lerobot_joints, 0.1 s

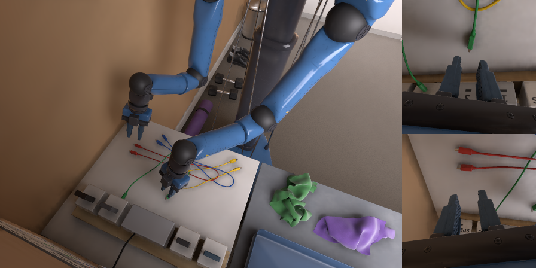R joints 11 4 121 0 -105 -32, 494 -295 884, 34 -6 -94, -33 92 -18, 30. L joints -29 29 75 1 -86 14, 599 -73 827, 27 -16 -95, 27 96 -9, 26. Torso joints 636. Base. Camera 841 174 1656, -51 -27 -82, -50 86 3
{"right_j1.pos": 10.9, "right_j2.pos": 4.3, "right_j3.pos": 120.8, "right_j4.pos": 0.0, "right_j5.pos": -105.1, "right_j6.pos": -32.3, "right_grip.pos": 32, "left_j1.pos": -28.8, "left_j2.pos": 28.8, "left_j3.pos": 75.0, "left_j4.pos": 0.8, "left_j5.pos": -85.7, "left_j6.pos": 13.9, "left_grip.pos": 28, "t1.pos": 635.8, "forward.pos": 0.0, "left.pos": 0.0, "turn_left.pos": 0.0}

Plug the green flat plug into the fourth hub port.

{"right_j1.pos": 10.9, "right_j2.pos": 4.4, "right_j3.pos": 120.8, "right_j4.pos": 0.0, "right_j5.pos": -105.1, "right_j6.pos": -32.3, "right_grip.pos": 32, "left_j1.pos": -28.8, "left_j2.pos": 29.1, "left_j3.pos": 73.6, "left_j4.pos": 0.8, "left_j5.pos": -84.6, "left_j6.pos": 13.9, "left_grip.pos": 28, "t1.pos": 635.7, "forward.pos": -0.2, "left.pos": 0.0, "turn_left.pos": 0.0}
